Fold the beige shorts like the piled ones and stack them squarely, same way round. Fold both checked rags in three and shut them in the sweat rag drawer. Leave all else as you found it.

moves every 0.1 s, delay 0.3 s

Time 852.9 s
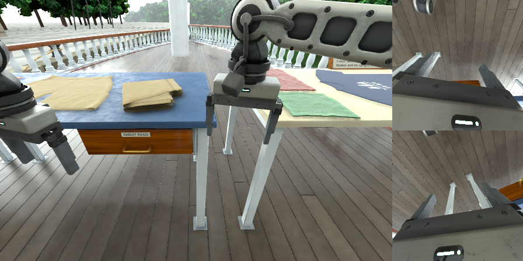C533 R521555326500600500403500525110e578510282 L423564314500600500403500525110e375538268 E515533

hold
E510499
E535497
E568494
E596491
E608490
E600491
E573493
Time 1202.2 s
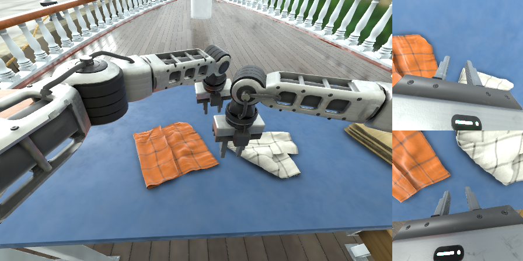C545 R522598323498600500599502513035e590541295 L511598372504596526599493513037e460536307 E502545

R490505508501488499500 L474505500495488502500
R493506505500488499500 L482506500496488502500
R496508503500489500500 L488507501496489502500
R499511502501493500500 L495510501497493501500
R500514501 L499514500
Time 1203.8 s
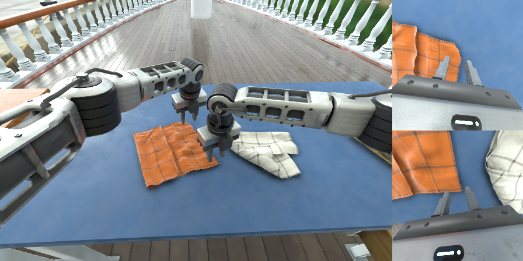C545 R514611329500600500590500544035e579547299 L491611373494599513590500544037e455543307 E502545

R500507500 L500506500
R500505500 L500504500
R500503500 L501503500
L500502500
hold
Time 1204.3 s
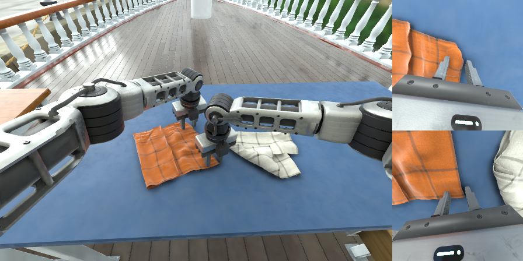C545 R513618329500600500590500544035e577550299 L491618372494599513590500544037e456547306 E502545

R500501500500501500496 L500502500499500500494
hold
R500501500500500500500
L500501500500500499497
hold
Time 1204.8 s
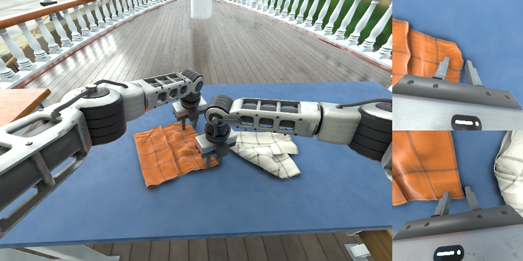C545 R513619329500600500590500543031e577550299 L491618372494599512590500544037e457547306 E502545

hold
hold
R500501500500500500493 L500502500500500500496
hold
hold
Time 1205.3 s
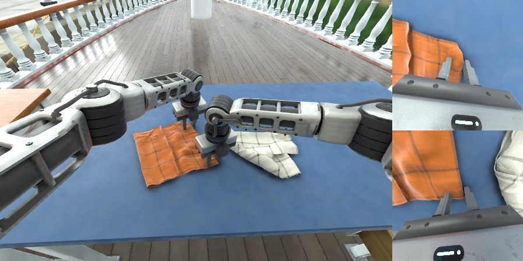C545 R513619329500600500590500543031e577550299 L491618372494599512590500544028e457547306 E502545

hold
R501501500500500500496 L500502500500500500495
hold
hold
R500501501
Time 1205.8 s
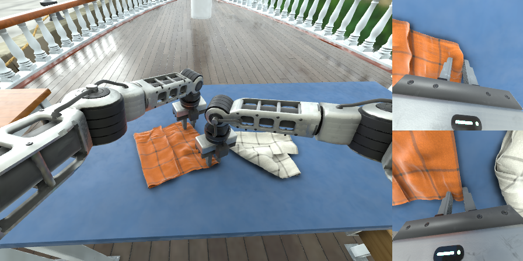C545 R513619329500600500590500543020e577550299 L491618372494599512590500544020e457547306 E502545

R500501501500500500494 L500502500500500500495
hold
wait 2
R500501500500500499493 L500502500500500499493
R500501500500500499493 L500502500500500499493
R500501500500500500495 L500502501500500500495
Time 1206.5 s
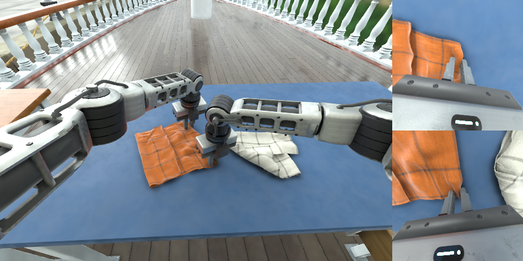C545 R513619329499600500590501543014e577551299 L491618372494599512590500544015e457547306 E502545

L501502501500500500495
hold
L500502500
hold
hold
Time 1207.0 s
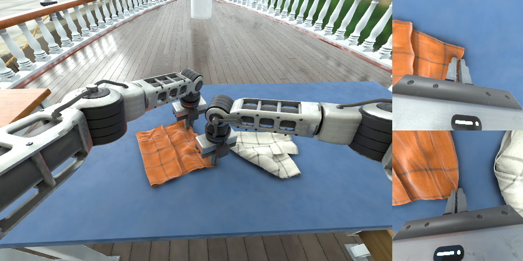C545 R513619329500600500590500543002e577550299 L491618372494599512590500543007e457547306 E502545

R500498500 L500499500e499495501
R500495500 L499496500
R498490500 L497491499
R495486499 L495487498500500499500
R491482497 L492483497
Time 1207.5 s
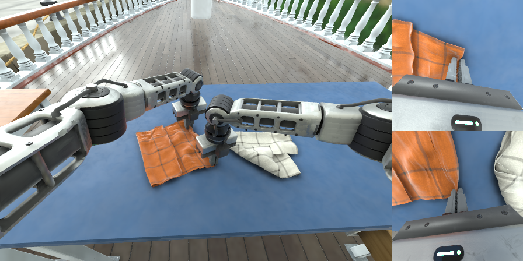C545 R513618329500600500590500543002e577550299 L491618372494599512590500543007e456547306 E502545

R488481496 L489480496500500499500
R486481496 L488481495
R485483495 L486482495499500499500
R484484495 L485484494499500498500
R482486494 L483486493500500497500
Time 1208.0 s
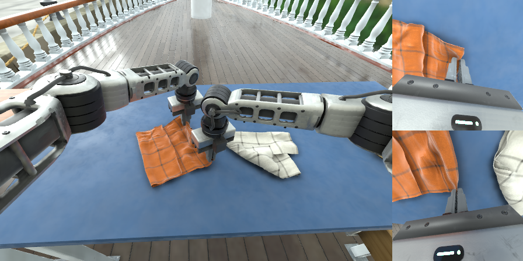C545 R509610328500600500590500543002e576547300 L488610370496599513590499543007e446541308 E502545

R480487493 L481488492
R478488493 L479488492499500498500
R478491493 L479491492499500497500
R477495493 L479495492e475494494
R477500493 L479500492499500498500
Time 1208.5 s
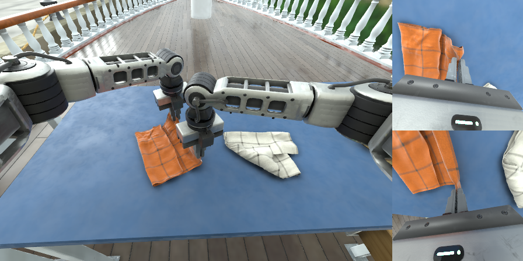C545 R500602325500600500590500543002e569543303 L479602367499599512590495543007e431536308 E502545

R478505493 L479504492499500497500
R478510493 L479510491
R477512492 L480513491500501498500
R479513493 L481514492499501498500
R482514494 L482514494499500498500
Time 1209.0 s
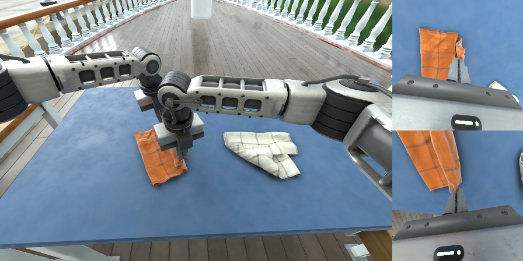C545 R487600321500600500590500543002e558543304 L467600362504599511590492543003e417535304 E502545

R484513495 L485513494500500498500
R486512496 L487512495500500498500
R487512496 L488512496
R489513496 L490513496500500499500
R490513497 L491513496500500499500
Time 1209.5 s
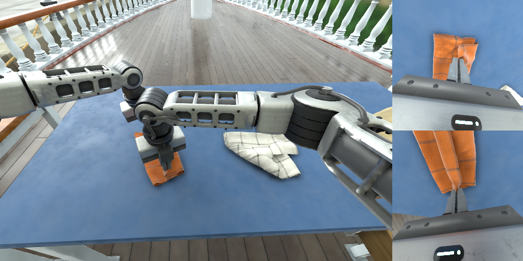C545 R477608317500600500590500543002e547547303 L457608358508599511590488543003e407539299 E502545

R492512498 L492512496500500499500
R496507498 L496507498
hold
hold
L500500500
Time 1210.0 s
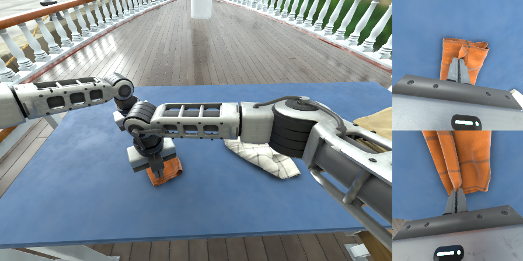C545 R471615315500600500590500543002e541550301 L452615356510599511589486543003e402542296 E502545

hold
hold
R500500499 L499500502499500501500
R501501497 L498501505498500503500
L498501505498500504500
R501501499500500500513 L499500503499500503513
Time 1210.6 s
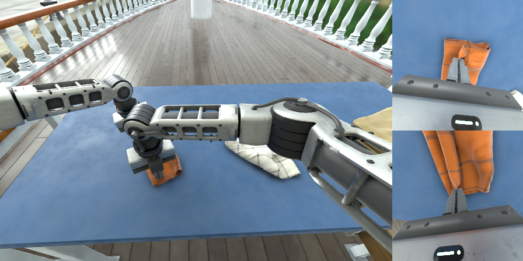C545 R470615315500600500590500543002e541551301 L451615356510599510589487543003e402543296 E502545

R502501499 L499500502499500503500
R502501499500500500526 L500501502499500503526
R502500501 L502501501499500503500e507496505
R501500501500500500515 L502500501499500502515
R501500501 L502500501499500502500
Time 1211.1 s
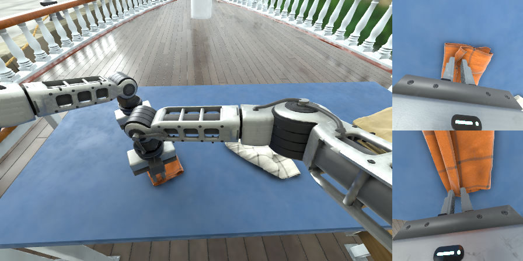C545 R471615314500600500590500543029e542551301 L451615358504600507590493543029e406542298 E502545

L501500500499500502500
R498501499 L498501499
R495501498 L495501498
R492502496 L492502496
R490502495 L490502495
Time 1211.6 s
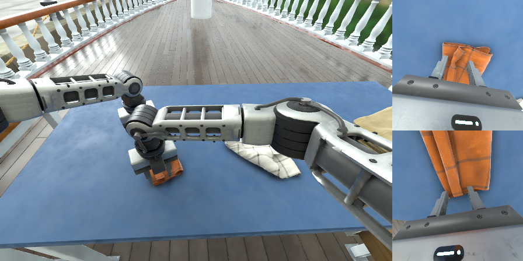C545 R472615315500600500590500543046e542551301 L451615358500600505590498543046e409541300 E502545

R487501494 L487502494
R485501493 L485501493
R484501492 L484500492
R484501492 L484500492
R487500494 L486501494
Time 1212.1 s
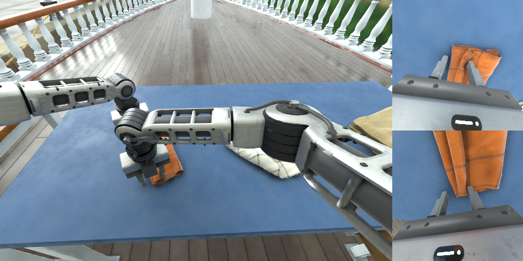C545 R466616312500600500590500543046e538551300 L446616356500600506590498543046e405541298 E502545

R491499496 L490500496
R495494498 L496493498
R498487499 L499486499
R500481500 L500481500
R501478501 L501479501
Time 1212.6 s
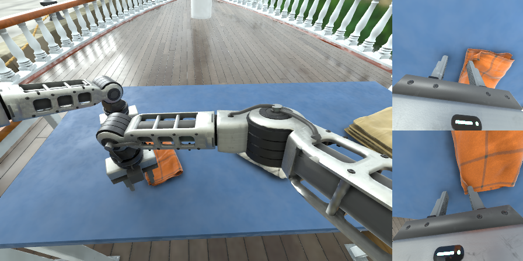C545 R459616309500600500590500543046e530552298 L439616352500600506590498543046e399541293 E502545

R504480502 L504481502e502489503
R508483503 L507483503
R512486506 L512485505
R514488507 L515488507
R510492504 L510493505
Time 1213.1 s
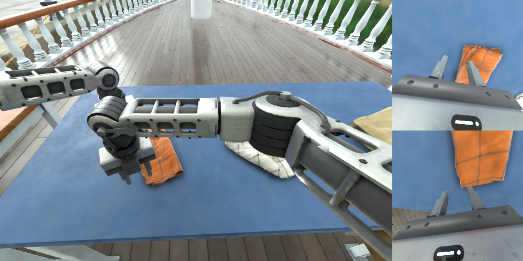C545 R460605309500600500590500543046e531547300 L440605353500600506590498543046e398536293 E502545

hold
hold
hold
hold
hold
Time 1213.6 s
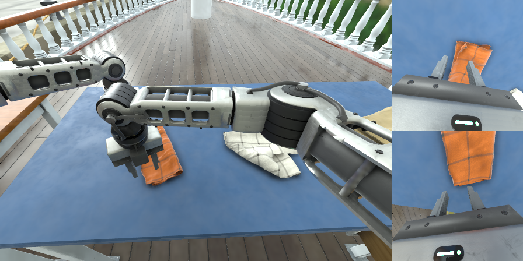C545 R465601311500600500590500543046e537544302 L444601355500600505590498543046e401534296 E502545

R498508506500500499500 L500508506499499500500
R497516511501500498500 L501515511
R497519511501500498500 L502518511500500499500
R498518507501500498500 L501517507500500499500
R498518503 L500518504500500499500
R499519501 L500519501
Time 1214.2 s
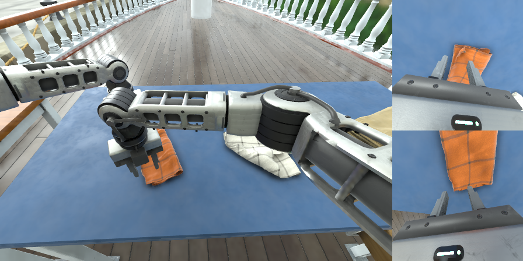C545 R464605314502600501590498543046e534545301 L445605358500600504590498544046e404536297 E502545

R500518500 L500518500
R500515500 L500515500
R500512500 L500511500
R500508500 L500508500
R500504500 L500505500
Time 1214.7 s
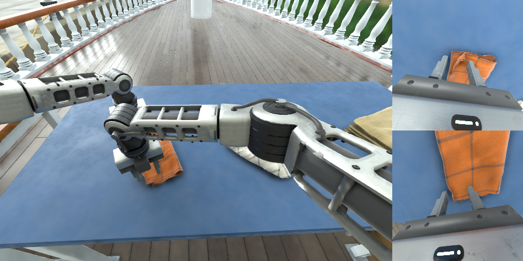C545 R463615316503600501590497543046e531550299 L445615359501600504590497544046e406541298 E502545

R500503500 L500503500
hold
hold
R500502500499500500495 L499503500499500500495
hold
hold
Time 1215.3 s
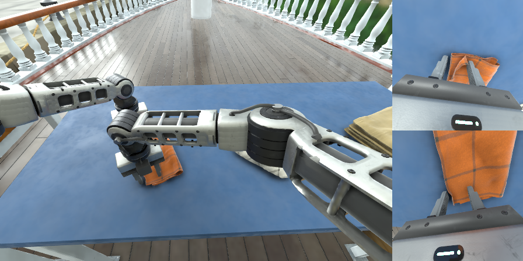C545 R463618316503600502590496543046e531552298 L445618360501600505590497544046e407543299 E502545

L499502499
R500502500500500500493 L499502499500500501493
hold
hold
R499502500500500501496 L499503499499500500496
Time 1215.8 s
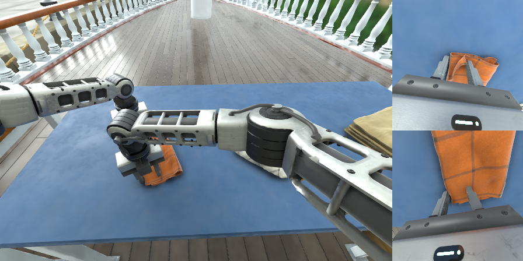C545 R463618316504600501590496543034e530551298 L445618360502600505590496544034e407543299 E502545

hold
hold
R500502500499500500494 L498503499499499501494
hold
hold
